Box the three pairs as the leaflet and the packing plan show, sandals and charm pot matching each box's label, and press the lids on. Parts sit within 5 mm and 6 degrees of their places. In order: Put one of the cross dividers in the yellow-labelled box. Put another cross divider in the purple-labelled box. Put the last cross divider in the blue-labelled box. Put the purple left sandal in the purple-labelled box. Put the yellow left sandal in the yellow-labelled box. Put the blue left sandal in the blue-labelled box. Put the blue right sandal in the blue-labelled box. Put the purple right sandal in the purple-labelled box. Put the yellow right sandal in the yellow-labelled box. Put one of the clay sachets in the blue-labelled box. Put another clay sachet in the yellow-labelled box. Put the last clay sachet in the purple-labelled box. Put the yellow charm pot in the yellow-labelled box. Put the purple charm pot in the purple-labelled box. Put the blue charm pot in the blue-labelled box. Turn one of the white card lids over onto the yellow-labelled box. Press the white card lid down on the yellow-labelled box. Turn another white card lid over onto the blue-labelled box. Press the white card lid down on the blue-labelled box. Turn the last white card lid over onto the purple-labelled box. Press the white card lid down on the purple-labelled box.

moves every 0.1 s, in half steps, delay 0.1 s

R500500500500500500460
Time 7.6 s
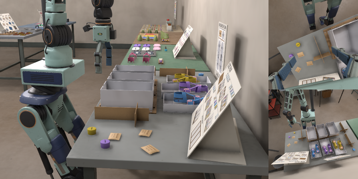C516 R469566568500600499520501598138e415447618

R512516503500498500460
R528540505500496500460
R545564507500494500460
R555580509500492500460
R560588511500492500460
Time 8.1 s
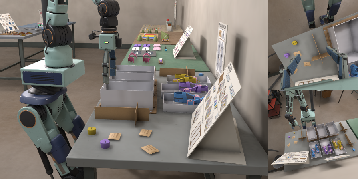C516 R477576569500600500517500599101e422448612

R562592512500492500460
R556580512501492498460
R547566511501492498460
R530542506
hold
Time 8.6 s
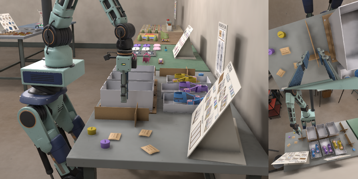C516 R491597572499600501509500600028e444457599

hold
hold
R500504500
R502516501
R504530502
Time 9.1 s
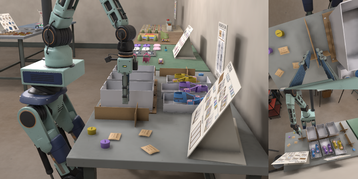C516 R492599572500600500509500600024e446459599

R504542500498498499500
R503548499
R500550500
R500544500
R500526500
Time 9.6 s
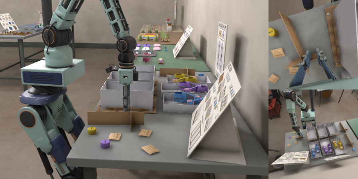C516 R493611572500600500508500600024e454464594

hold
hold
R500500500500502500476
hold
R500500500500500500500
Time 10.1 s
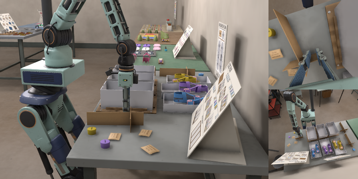C516 R493613572500600500509500600020e456466593

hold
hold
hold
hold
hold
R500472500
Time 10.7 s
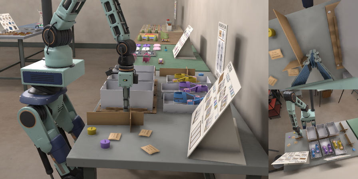C516 R493613572500600500509500600000e456466593

R498444495
R484436470500496500500
R471448443502490501525
R471464434502490501500
R475478445502492501500
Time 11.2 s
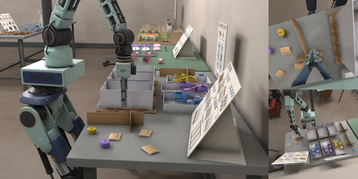C516 R489601565500600500505500600000e446460594

R484490470
hold
hold
hold
R504518502497498501500
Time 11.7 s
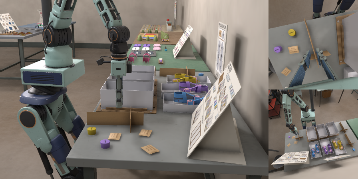C516 R486598558500600501502499600025e443460592

R506534500
R504546500
R501548498
R498550499
R500546500
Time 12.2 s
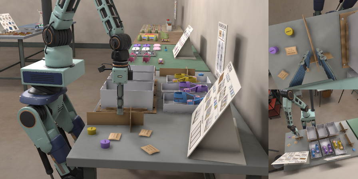C516 R486607558499600500501500600025e448464588

R500526500
R500508500
hold
R499500502500500500475
hold
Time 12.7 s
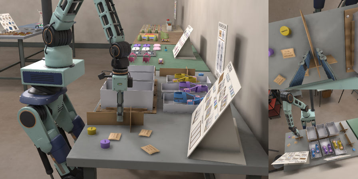C516 R486613558499600500501500600025e452467585

hold
hold
hold
hold
hold
